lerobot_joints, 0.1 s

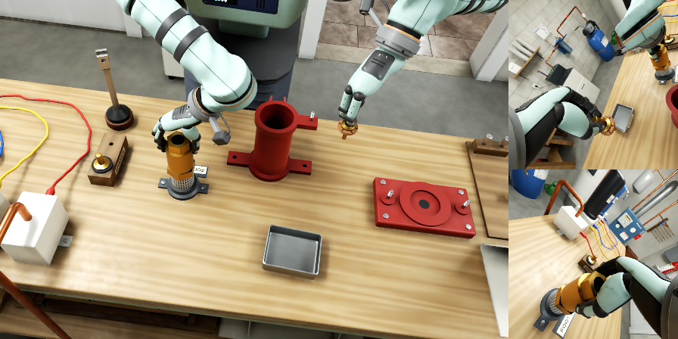R joints 127 23 -109 71 -115 125 -71, 549 -46 138, 0 0 -100, 1 -100 0, 45, tips 12 10 104, 18 68 105, 3 67 106. L joints 104 86 -62 103 125 -84 40, 550 253 302, 0 0 -100, -88 48 0, 6, tips 13 -30 104, 18 -49 105, 3 -47 105. Torso joints 157. Base. Camera 1055 132 803, -59 -3 -81, -14 99 7
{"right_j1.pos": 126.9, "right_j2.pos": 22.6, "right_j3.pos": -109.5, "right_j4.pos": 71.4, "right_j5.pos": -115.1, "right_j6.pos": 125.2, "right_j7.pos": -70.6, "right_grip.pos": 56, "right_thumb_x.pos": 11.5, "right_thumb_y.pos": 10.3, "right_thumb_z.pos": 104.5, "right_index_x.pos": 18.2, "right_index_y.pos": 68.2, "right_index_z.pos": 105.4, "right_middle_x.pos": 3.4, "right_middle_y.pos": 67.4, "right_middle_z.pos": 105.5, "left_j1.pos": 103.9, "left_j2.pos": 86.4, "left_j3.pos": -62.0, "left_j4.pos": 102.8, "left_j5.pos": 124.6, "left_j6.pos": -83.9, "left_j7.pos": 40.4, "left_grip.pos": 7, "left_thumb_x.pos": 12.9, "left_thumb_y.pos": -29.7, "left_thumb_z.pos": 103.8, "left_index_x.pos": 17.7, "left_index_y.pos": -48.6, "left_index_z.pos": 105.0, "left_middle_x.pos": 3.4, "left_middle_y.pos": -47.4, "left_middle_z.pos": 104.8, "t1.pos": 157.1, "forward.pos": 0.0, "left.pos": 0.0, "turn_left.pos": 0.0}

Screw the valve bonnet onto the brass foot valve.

{"right_j1.pos": 125.0, "right_j2.pos": 18.0, "right_j3.pos": -112.1, "right_j4.pos": 57.1, "right_j5.pos": -110.3, "right_j6.pos": 136.4, "right_j7.pos": -65.6, "right_grip.pos": 37, "right_thumb_x.pos": 14.6, "right_thumb_y.pos": 26.3, "right_thumb_z.pos": 102.5, "right_index_x.pos": 17.2, "right_index_y.pos": 59.2, "right_index_z.pos": 104.4, "right_middle_x.pos": 3.4, "right_middle_y.pos": 62.4, "right_middle_z.pos": 104.5, "left_j1.pos": 104.1, "left_j2.pos": 86.4, "left_j3.pos": -61.9, "left_j4.pos": 102.8, "left_j5.pos": 124.7, "left_j6.pos": -84.1, "left_j7.pos": 40.6, "left_grip.pos": 0, "left_thumb_x.pos": 13.1, "left_thumb_y.pos": -36.9, "left_thumb_z.pos": 102.0, "left_index_x.pos": 16.9, "left_index_y.pos": -43.6, "left_index_z.pos": 102.9, "left_middle_x.pos": 3.4, "left_middle_y.pos": -43.7, "left_middle_z.pos": 103.0, "t1.pos": 156.5, "forward.pos": -0.1, "left.pos": -0.1, "turn_left.pos": 0.0}
